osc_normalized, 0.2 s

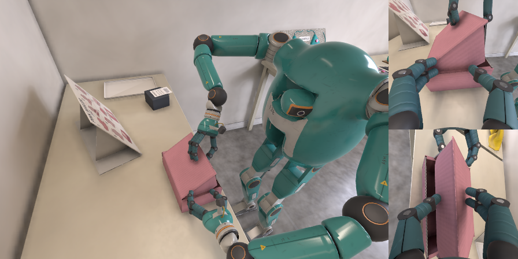R 484 5 137, 47 51 -72, 84 -1 54, 46, tips 0 -32 146, 12 31 146, -12 31 146. L 529 123 91, -3 -96 -29, -99 7 -14, 59, tips 0 38 145, 12 -39 147, -12 -38 147. Base. Camera 721 433 699, -32 -68 -66, -92 39 4

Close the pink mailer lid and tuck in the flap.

[0.004, -0.001, -0.001, 0.000, 0.000, 0.000, 0.29, 0.000, 0.002, -0.006, 0.000, 0.000, 0.000, 0.000, 0.000, 0.000, 0.000, 0.000, 0.000, 0.000, 0.000, 0.000, 0.07, 0.000, 0.000, 0.000, 0.000, 0.004, -0.006, 0.000, 0.000, 0.000, 0.000, 0.000, 0.000]
